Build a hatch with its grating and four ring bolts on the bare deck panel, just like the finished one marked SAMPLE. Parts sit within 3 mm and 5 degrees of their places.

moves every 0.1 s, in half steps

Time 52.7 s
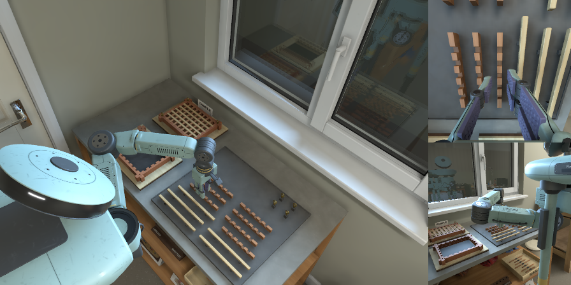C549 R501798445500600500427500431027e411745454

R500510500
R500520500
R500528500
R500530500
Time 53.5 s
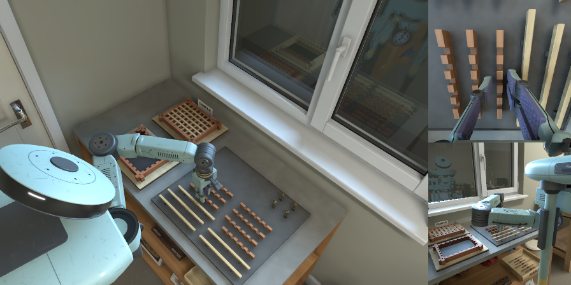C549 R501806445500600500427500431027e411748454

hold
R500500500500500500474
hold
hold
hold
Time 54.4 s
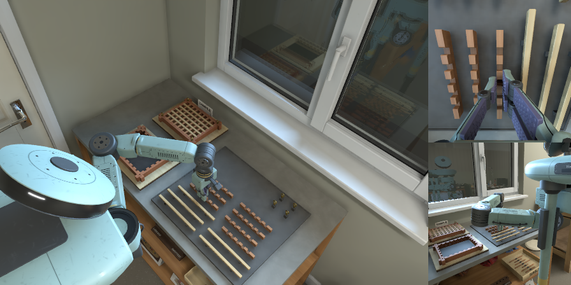C549 R501806445500600500427500431010e411748454

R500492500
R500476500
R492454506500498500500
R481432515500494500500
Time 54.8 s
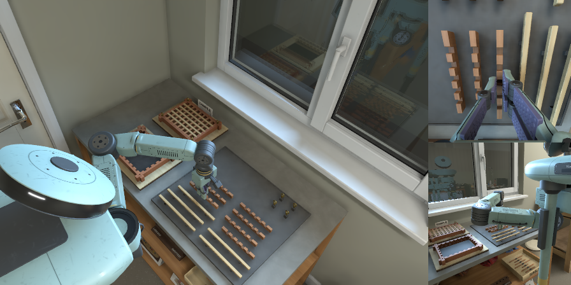C549 R500801446500600500428500431009e411746454

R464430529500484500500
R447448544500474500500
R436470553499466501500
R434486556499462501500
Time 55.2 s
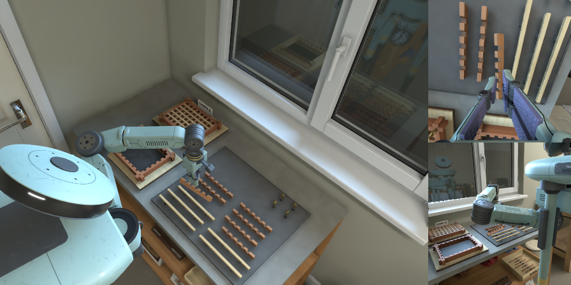C549 R490789454500600500440500420008e401741449

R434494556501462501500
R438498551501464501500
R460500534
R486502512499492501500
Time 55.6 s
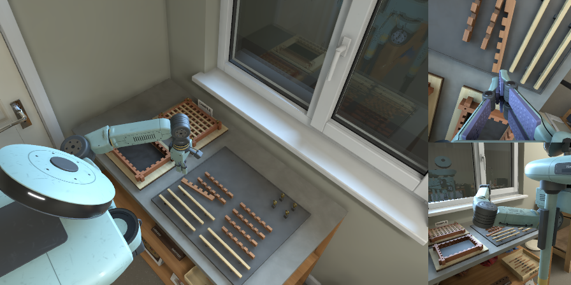C549 R478789464500600500461500408000e391741444

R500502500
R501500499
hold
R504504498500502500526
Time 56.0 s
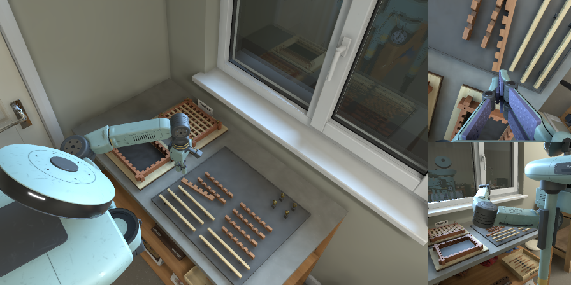C549 R478789464499600499461499408000e392741444

R514512494500504500500
R529522486500510500500
R549534477499518501500
R560542471499526501500
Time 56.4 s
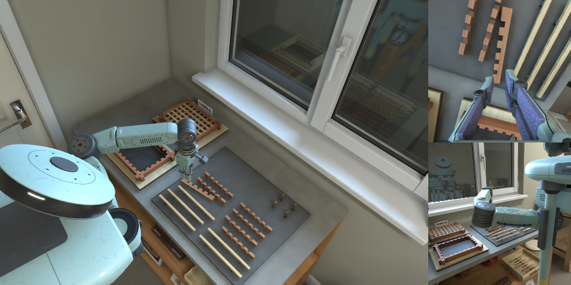C549 R486794461499600499452498412025e396743447

R560542471499526501500
R550534476499520501500
R531522485500512500500
R517512491
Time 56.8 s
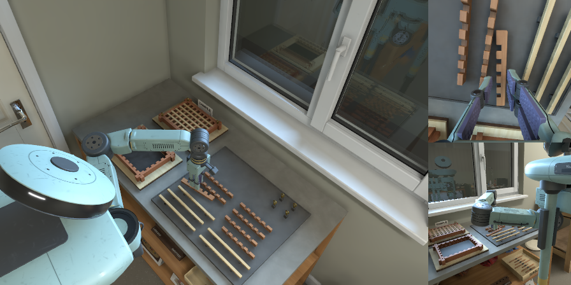C549 R495801456497600498442497419026e406745452

hold
hold
hold
R493504507
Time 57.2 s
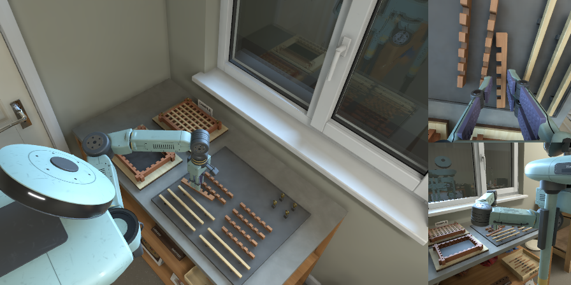C549 R495801456498600498441497419026e406746452

R485508513
R475514518
R468518522499500499500
R468522522
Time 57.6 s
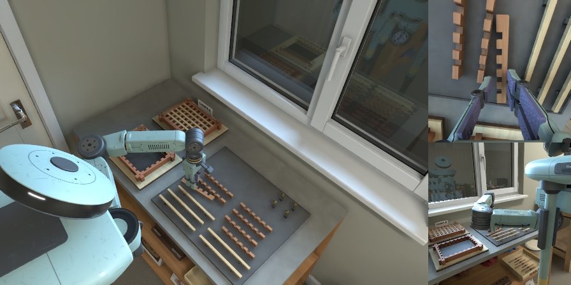C549 R490804460499600498442497419026e402748451

R475522518
R488520510499500501500
R496514504
R499508501
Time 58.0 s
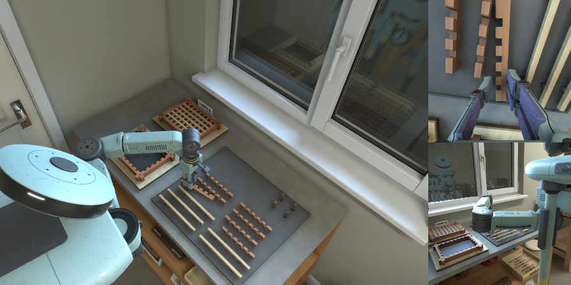C549 R487807462498600497442496419026e399750450

R500508500500500500474
hold
hold
hold
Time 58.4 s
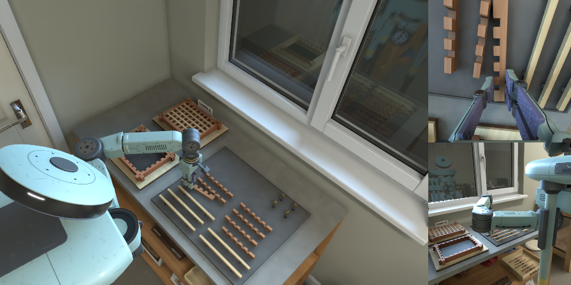C549 R487807462498600496441496419020e399750450

hold
hold
R500500503
R500484503
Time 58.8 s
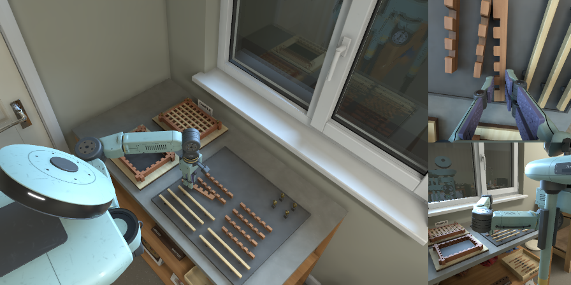C549 R487807462498600497442496419019e399750450

R496458504503498500500
R487430507501494501500
R471426516500484500500
R454440528499474501500
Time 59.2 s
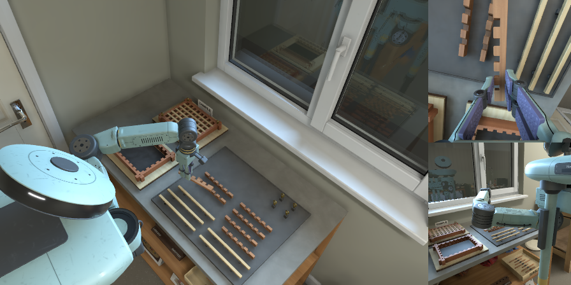C549 R484795464498600498446497416019e397744448

R442460536499466501500
R436476539499464501500
R432488540501464501500
R430496542501464501500
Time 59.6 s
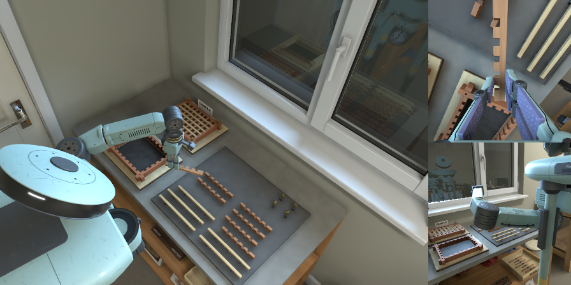C549 R469789473498600497472497404019e388741442

R430500542501464501500
R430500542500464503500
R429500540500464503500
R429500540501462501500
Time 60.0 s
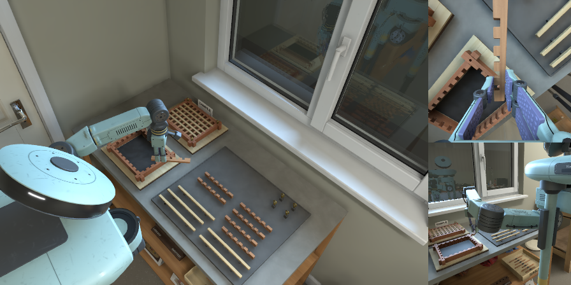C549 R454789482498600496499496400019e381741436

R432500540501464501500
R433500542501464501500
R430500542503464503500
R429500540503464503500
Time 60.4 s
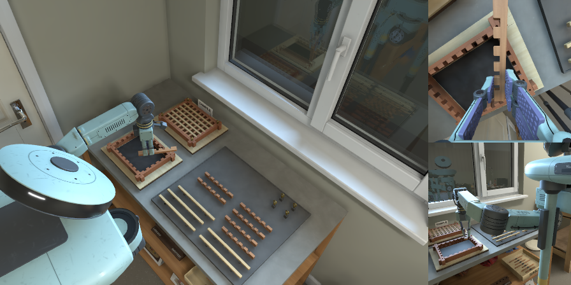C549 R440789490498600497525498403019e376740431

R432500540501464501500
R430500542501462501500
R430502542501464501500
R432504540503464503500
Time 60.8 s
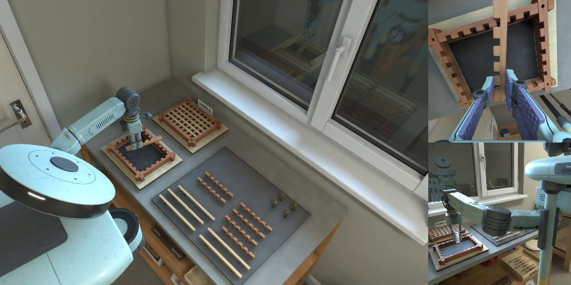C549 R425789499498600497550498413019e373740429

R430506542503464503500
R432510540501468501500
R439516536501474501500
R455524527503486500500
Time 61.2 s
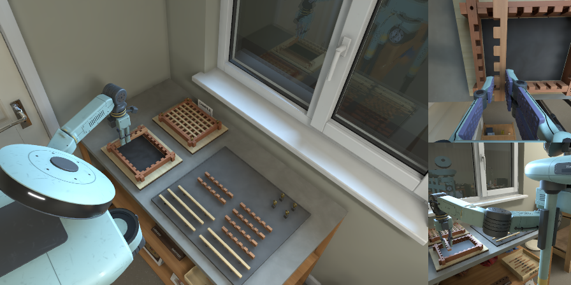C549 R413791506498600497567499425019e372741428

R478522515503494500500
R492516506501498501500
hold
hold
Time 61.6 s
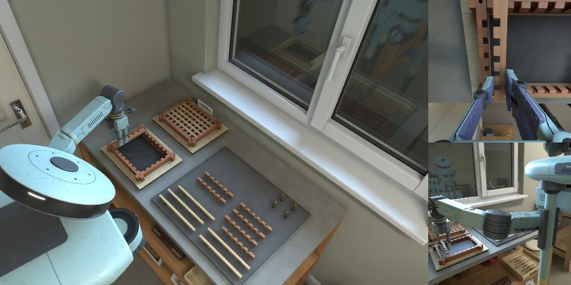C549 R409795508498600498569500427019e372743428

hold
R504488498
R510478495
R531474491500498500500
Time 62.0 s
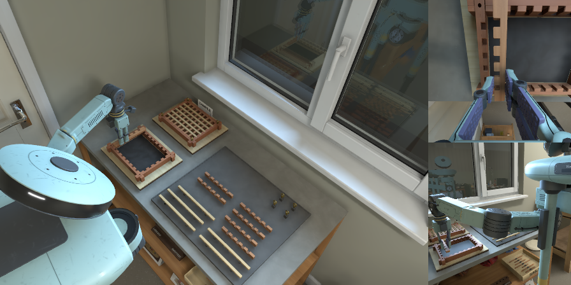C549 R411792508498600499569500427019e372742428

R555478483500496500500
R579486475500492500500
R590492472500486500500
R594496470500482500500
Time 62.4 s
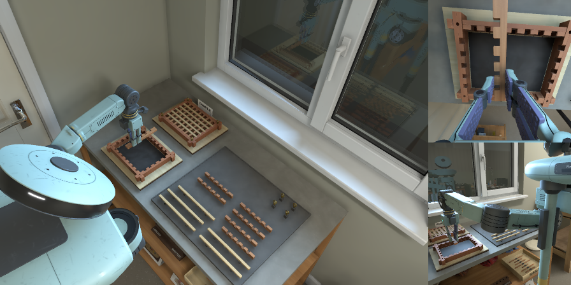C549 R427789503498600499574501433019e375739430

R594498470499480499500
R595498469500478497500
R594500470501478499500
R593500472500480500500
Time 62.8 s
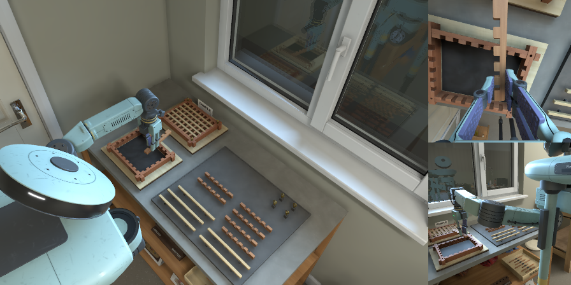C549 R445789497498600499583501444019e381736435

R594500470499480499500e540496530
R595500469500480497500e543494530
R595500469501480499500e546492530
R593498472501480499500
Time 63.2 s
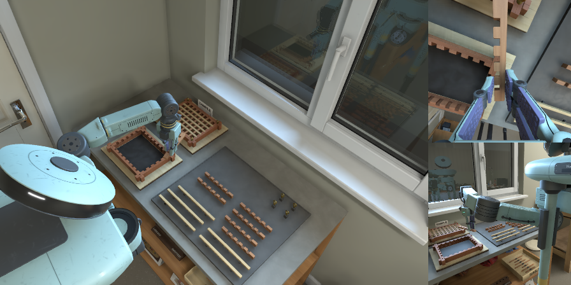C549 R467789490499600499591501458019e390734441

R595500472501480499500
R594500470500480500500
R594500470500480500500
R594500470501480499500
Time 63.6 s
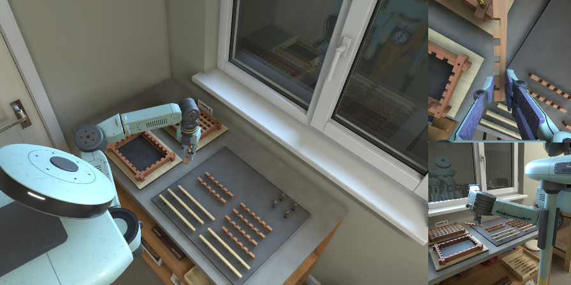C549 R487789483499600499596501472019e404732447

R594500470501480499500
R594498470501480499500
R594500470501480499500
R594504470501480499500
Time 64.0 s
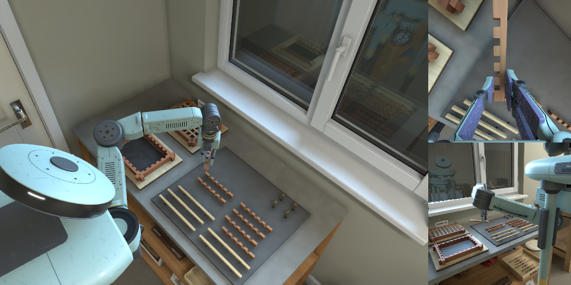C549 R505789478499600499599501485019e419729452

R593508472500480497500
R593516469500478497500
R587528472501480499500
R573546478501484499500
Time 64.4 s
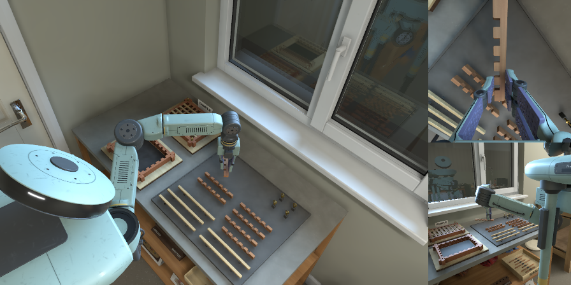C549 R524792472500600499600500500019e435730454

R555558483501490499500
R529558492501494499500
R511548497
R501530499
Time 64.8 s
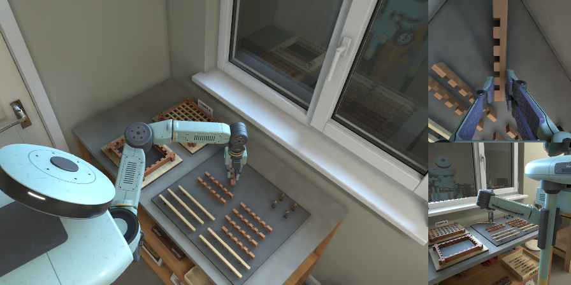C549 R531804470500600500600500505019e443735455

R499518499
hold
hold
hold
R499500501
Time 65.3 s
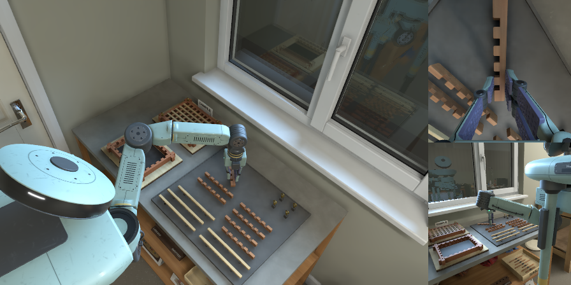C549 R531806469500600500600500505019e442736456

R499502501
R499504501
R500504500
R500504500
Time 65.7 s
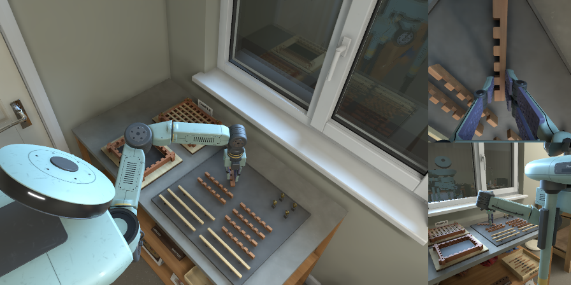C549 R531807470500600500600500505019e442736456

R500504500
R500504500
R500500500
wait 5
R500498500500500500519
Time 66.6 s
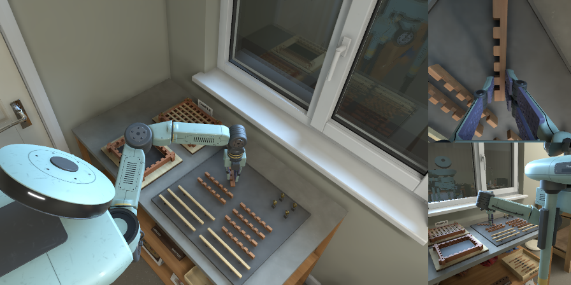C549 R531807470500600500600500505019e442736456

hold
hold
hold
hold
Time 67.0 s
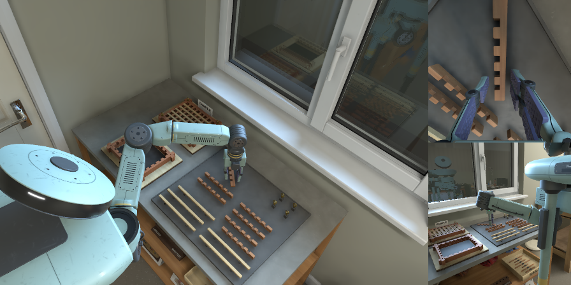C549 R531807470500600500600500505038e442736456

hold
hold
R501490501497500500500
R502478504
R499468518493500499500
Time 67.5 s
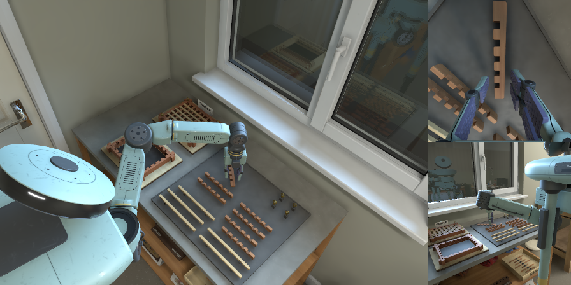C549 R531804470500600499600500505038e442736456

R497468535487500499500
R496478551484500499500
R497490555486500500500
R496498557487500499500
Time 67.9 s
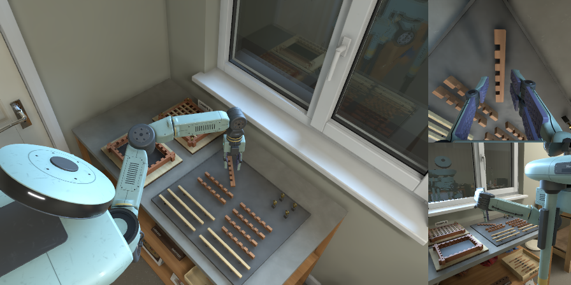C549 R531800479501599489600500505038e445738456

R496500557487500499500
R497500550490500499500
R498500537494500500500
R499500521
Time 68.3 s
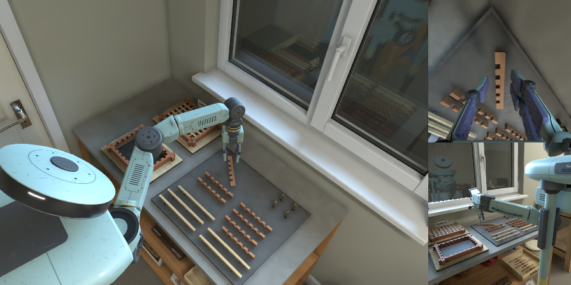C549 R530799490501598481600500505038e451742456

hold
hold
R500500500500500500500
hold
hold
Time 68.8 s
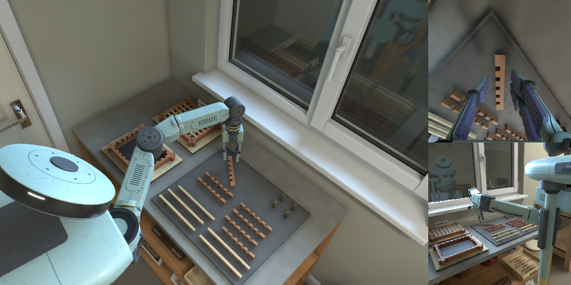C549 R530799491501598481600500505038e452742456

hold
hold
hold
R500502500
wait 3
R500508500
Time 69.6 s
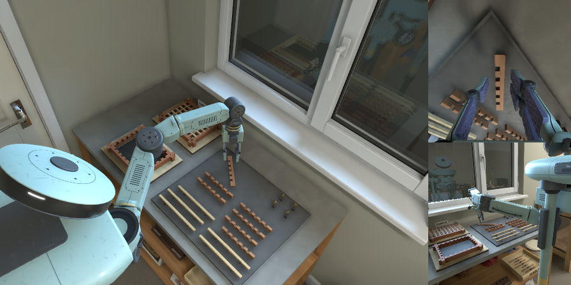C549 R530800491501598481600500505038e452743456

R500518500
R500528500
R500530500
R500528500
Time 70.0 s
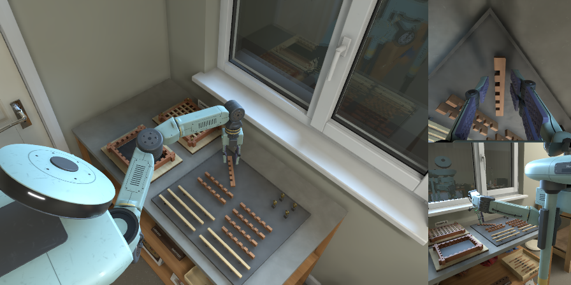C549 R530805491501598481600500505038e451745457

R501522499
hold
R500504500
hold
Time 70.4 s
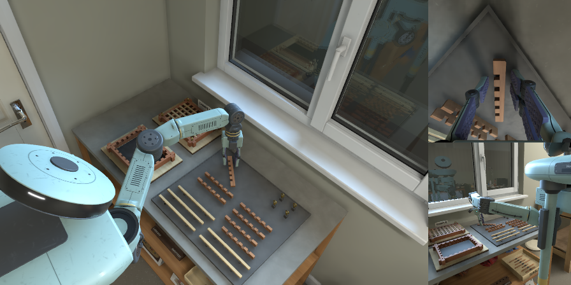C549 R530808491501598481600500505038e451746457

R500500500500500500462
hold
hold
hold
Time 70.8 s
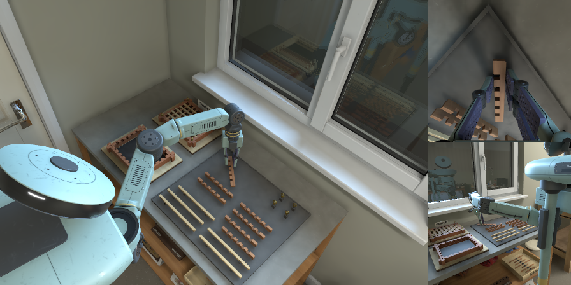C549 R530808491501598481600500505020e451746457

hold
hold
hold
hold
R500494500
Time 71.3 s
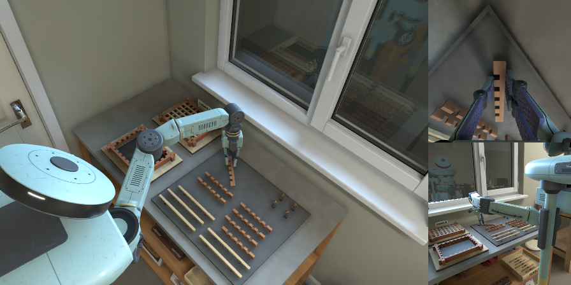C549 R530808491501598481600500505019e451746457

R500482500
R500466500
R500450500
R503436503504502498500
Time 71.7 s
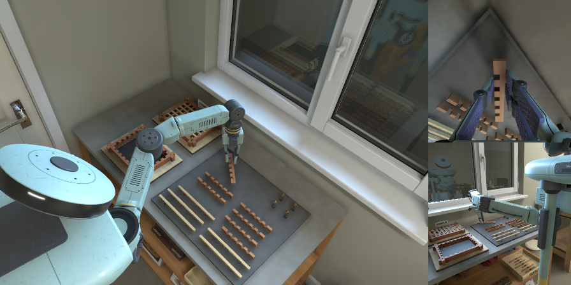C549 R530801490501598481600500505019e451743456

R507424504511502497500
R513428504520504497500
R518444504530508495500
R523462502534510493500
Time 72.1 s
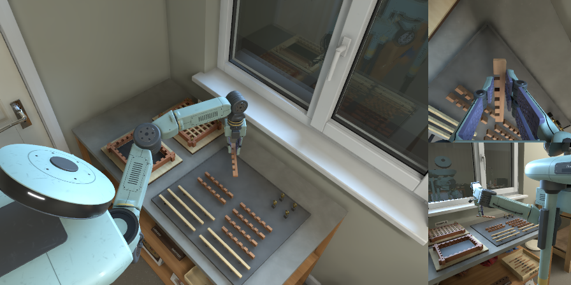C549 R533787491504600495600497501019e450734454

R521466501534510493500e477470492
R520466499532510492500e477484498
R520468497532508492500e476494499
R520468494535508492500e477498501
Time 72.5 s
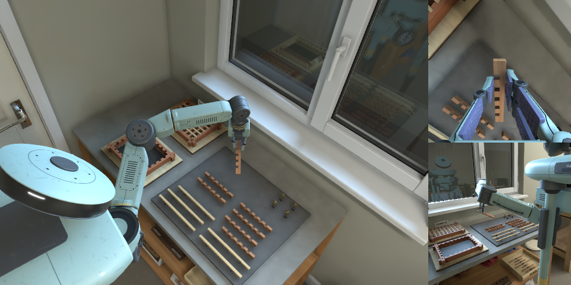C549 R537780491509598519599492493019e445730453

R520470494535510492500e479502502
R518470492535510492500e480504503
R515472490534510493500e484500502
R515474487534508493500e486498500
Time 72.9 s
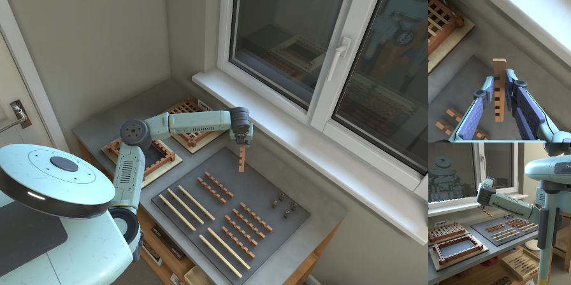C549 R541774489517589542598489484019e441730454

R517476485534508493500e487506502
R515478484535510492500e487506502
R514482483535510492500e487506502
R512482481535510492500e490512505
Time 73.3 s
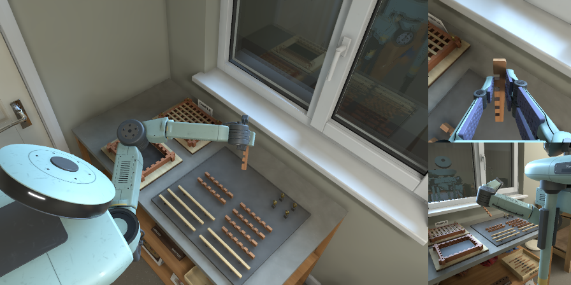C549 R544769487524577560596489476019e439730454

R512484478534510493500e495516506
R511486480534508493500
R509488479534508493500
R509492479534510493500
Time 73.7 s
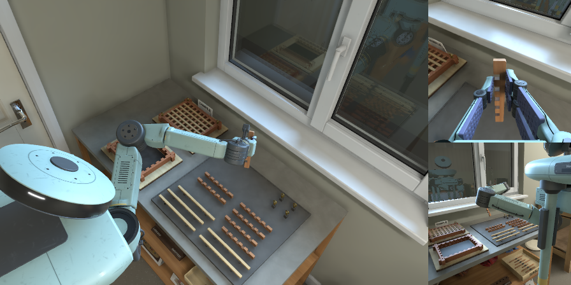C549 R546766482533556576594492466019e438732454

R509494476535510492500
R508496477535510492500
R508498477534510493500
R506512479531508493500
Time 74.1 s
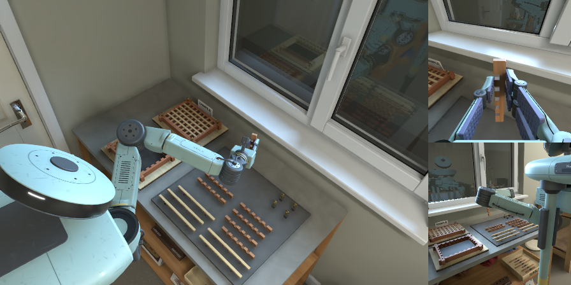C549 R548765477541533585590496457019e438731454

R505534480528508494500
R504554484521506495500e521522506
R501562493e526514502
R501556499e520510502
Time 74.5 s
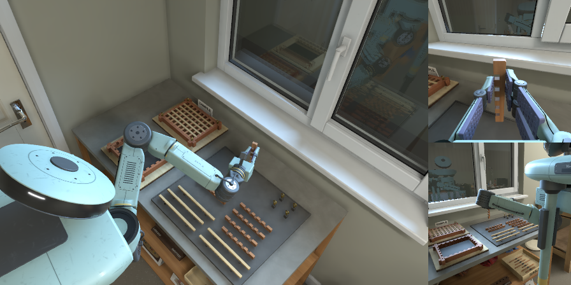C549 R549774474546519587589500453019e442734455

R500540500
R500524500
R500510500
hold
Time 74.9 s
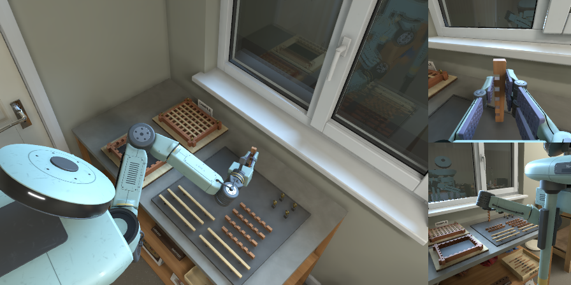C549 R549780474546519587589500454019e444736456

hold
R500500500
R499504501
R499506501
R500506500
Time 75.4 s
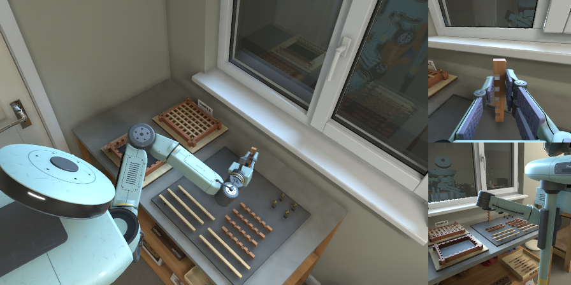C549 R549781474546519587589500454019e444737456

R500504500
R500504500
hold
R500504500
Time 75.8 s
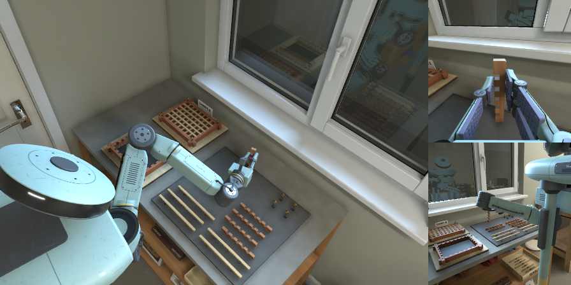C549 R549782474546519587589500454019e444737456

hold
R500502500
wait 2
R500502500500500500519
hold
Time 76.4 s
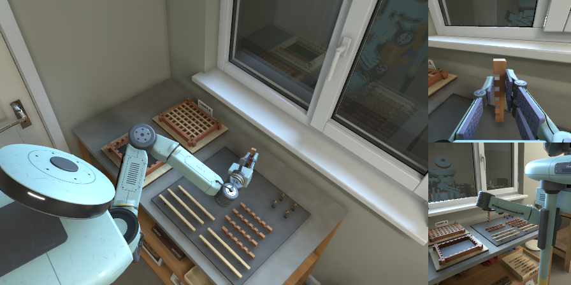C549 R549782474546519587589500454020e444738456

hold
hold
hold
hold
